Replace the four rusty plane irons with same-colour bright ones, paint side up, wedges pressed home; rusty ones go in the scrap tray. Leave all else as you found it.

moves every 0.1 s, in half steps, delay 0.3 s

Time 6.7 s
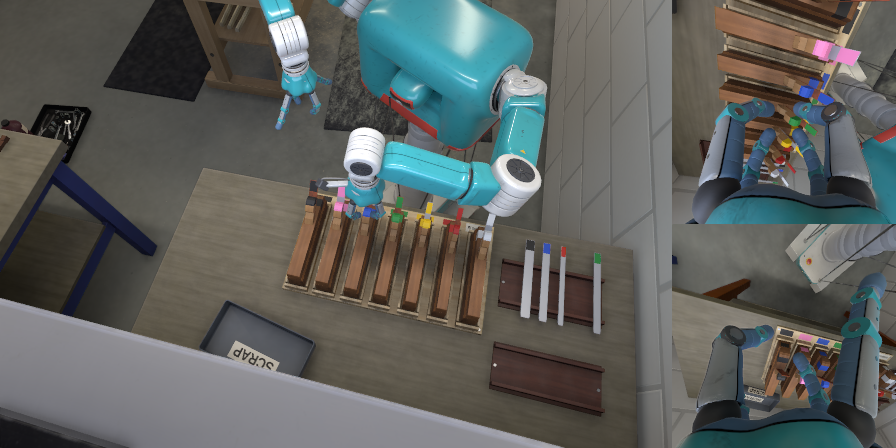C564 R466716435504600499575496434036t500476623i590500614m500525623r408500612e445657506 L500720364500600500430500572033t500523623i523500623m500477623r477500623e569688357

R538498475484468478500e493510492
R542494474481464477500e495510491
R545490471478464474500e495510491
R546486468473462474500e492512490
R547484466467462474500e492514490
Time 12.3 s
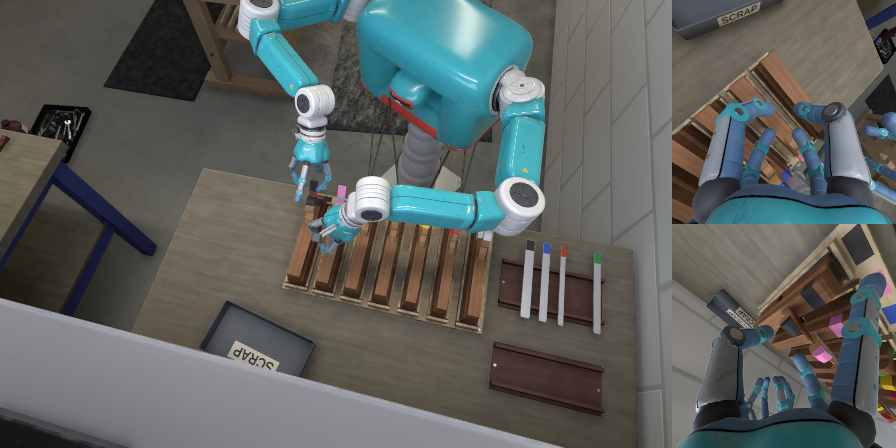C564 R467736389485583446597500474036t500476623i590500614m500525623r408500612e440685481 L475733353448585502415448510033t500523623i523500623m500477623r477500623e575702352

L469518486506472523500
L467518485506472523500
L464518488508474521500
L455520500506480515500
L447522511504486511500
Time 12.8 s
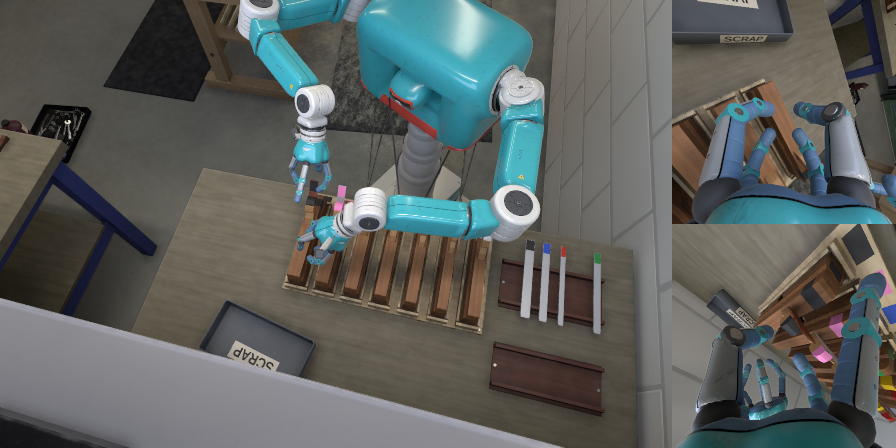C564 R467736389485583446597500474036t500476623i590500614m500525623r408500612e440685481 L466738348432573492428432484033t500523623i523500623m500477623r477500623e574708351

L454516513
L470510511
L488500507
hold
hold
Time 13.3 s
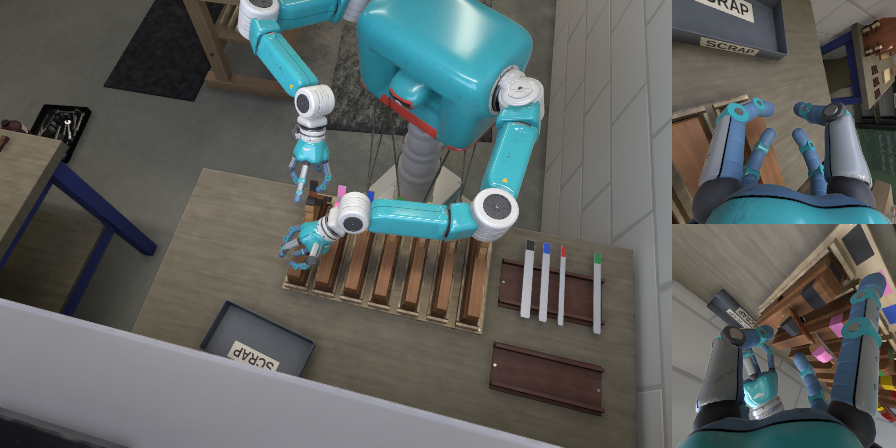C564 R467736389485583446597500474036t500476623i590500614m500525623r408500612e440685481 L453744348425565484441425470033t500523623i523500623m500477623r477500623e565714354

L501496502
R502498499 L501498502
R503504497 L501506502
R504514492499500498500 L500516500501498502500
R503524486 L500526500
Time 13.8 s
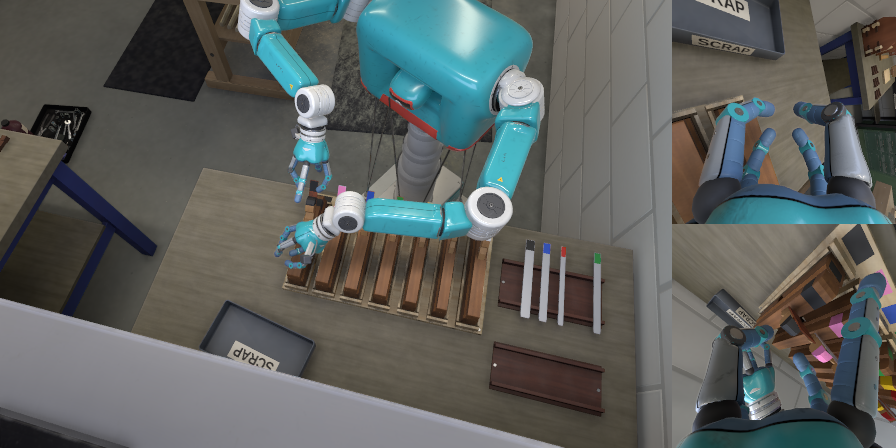C564 R467736389485583446597500474036t500476623i590500614m500525623r408500612e440685481 L451745349425565484441425470033t500523623i523500623m500477623r477500623e564714355

R505530483 L502530499
R503530484 L502528499
R499530485e506514487 L501522502
R496526489 L501520502
R499518492 L501522502
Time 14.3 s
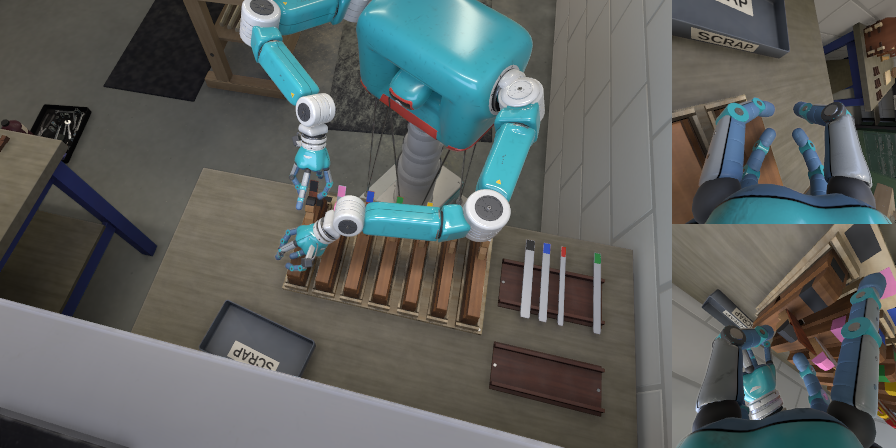C564 R468742385486583446597499474036t500476623i590500614m500525623r408500612e441689477 L451751348425564484442424469033t500523623i523500623m500477623r477500623e564718355

R499510496 Lm500493502
Lm500490504
Lm500487504
R499498498 Lm500485505
Lm500483505
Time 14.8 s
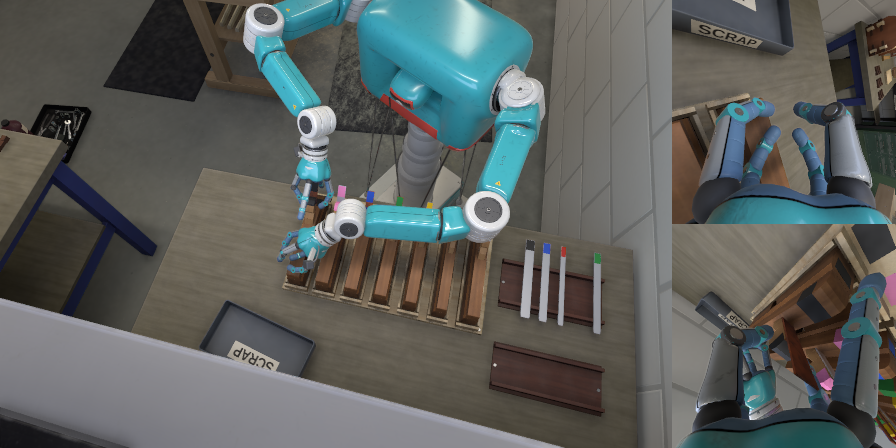C564 R468747383486583446597499474036t500476623i590500614m500525623r408500612e441691475 L452753349425564484442424469024t500523623i523500623m500486620r477500623e564720355

Rt500505500i506500495m500495500 Lm500481505
Rt500512500m500488500 L499518498m500480505
Rt500510496i505500496m500486494r497500497 L500524500m500479505
Rt500503500i503500497m500497500r496500496 Lm500478505
Rt500504499i502500498m500496499 Lm500476505
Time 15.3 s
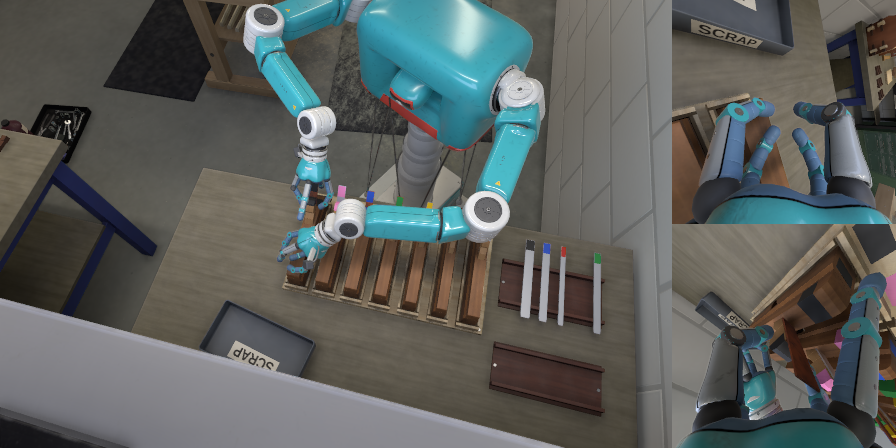C564 R467747383486583446597499474032t500478623i592500613m500523623r408500612e441692475 L451753349425564484442424469026t500523623i523500623m500484621r477500623e564719355

Rt500518491i499500500m500479488r498500498 Lm500474505
Rt500529480i498500502m500463470r501500500 Lm500473505
Rt500534472i496500503m500459459r503500502 Lm500472505
Rt500532474i495500504m500460461r503500503 Lm500470505
Ri495500504r502500502 Lm500469505
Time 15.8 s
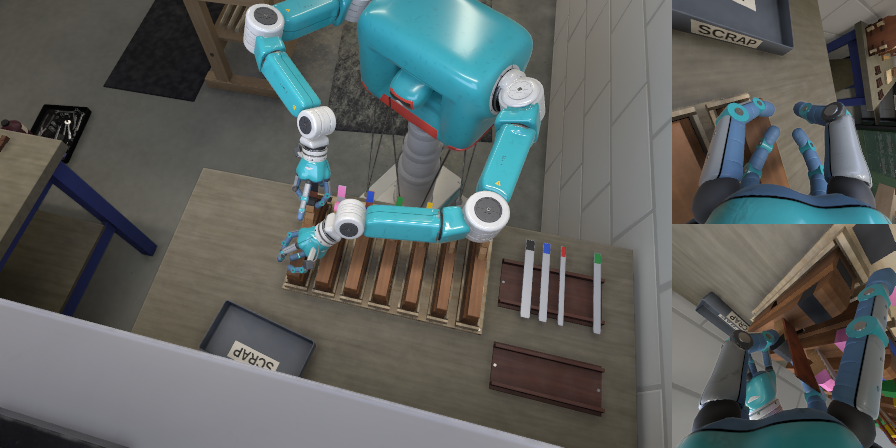C564 R467747383486583446597499474017t500484623i593500612m500514622r408500613e441692475 L451753349425564484442424470026t500523623i523500623m500484621r477500623e564720355

R501496502i495500504r501500501 Lm500468505
R501492504i497500502m500460460r502500501 Lm500467504
R503486509 L500526500m500467504
R504482511 Lm500466503
R503480514i498500501r503500502 Lm500466503
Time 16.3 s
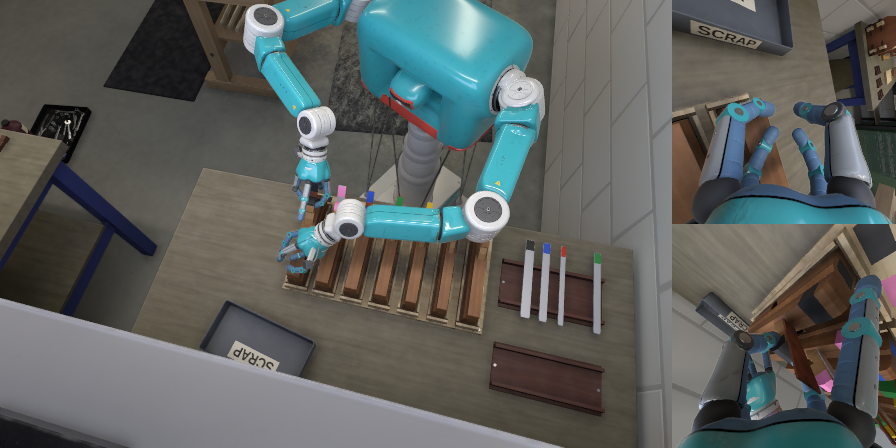C564 R467747383486583446597499474015t500485622i586500617m500514622r414500617e441691475 L451753349425564484442424470028t500523623i523500623m500482622r477500623e564719355

R504478516i497500502r504500502 Lm500466502
R502474518 Lm500465502
R505466526 L503520501
R509456535r503500501 L503512501m500465502
R511442541r504500502 L503494501m500465502
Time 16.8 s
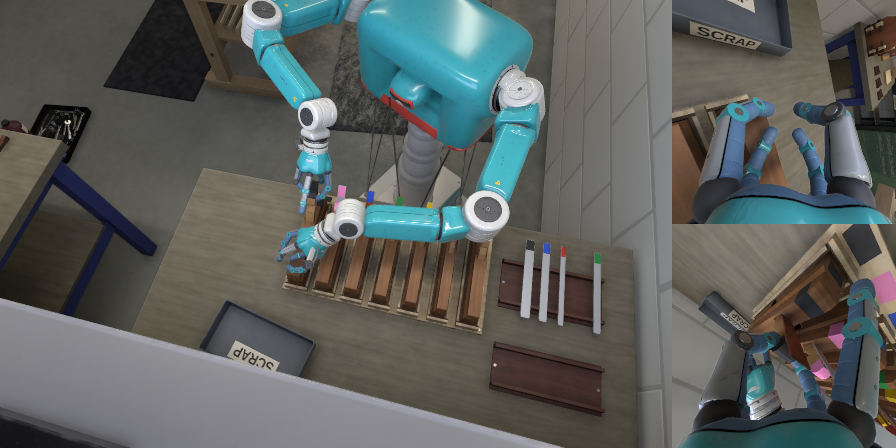C564 R469743387486583446597500474015t500486622i583500618m500514622r418500619e440688479 L451752349424564484443424470030t500523623i523500623m500480623r477500623e564719355

R511432543 L506478504
R508416529e504454528 L507470508497498497500m500474500
R499404513e509454524 L508462516495494493500m500483500
R474408510e501466527 L511450530491490488500m500494500
R445424514e489482538 L514440544487488481500m500517500
